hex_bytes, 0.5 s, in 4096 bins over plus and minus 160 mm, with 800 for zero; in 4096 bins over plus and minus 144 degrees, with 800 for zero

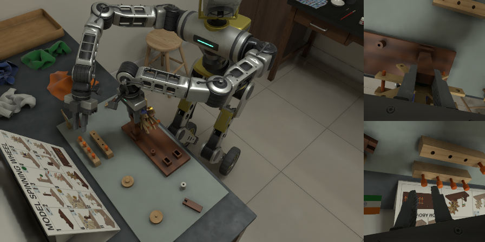R -372 836 650, -16 87 -47, 94 -1 -34, 24. L -163 793 668, -2 100 -2, -66 0 75, 25. Base. Camera 938, 1 77 64, 100 -2 0

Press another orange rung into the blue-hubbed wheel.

7F97FD977800800800C91800800800800800800FFC800800800
